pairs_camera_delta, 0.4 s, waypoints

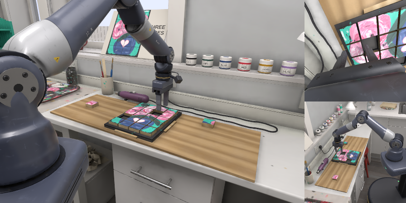R 45 17 892, -1 93 36, -50 30 -81, 56. Base. Camera 381, 1 -94 -35

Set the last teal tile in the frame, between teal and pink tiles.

position x=+128 y=+15 z=-74 rotation rx=+0.2 ry=-1.6 rz=-0.9
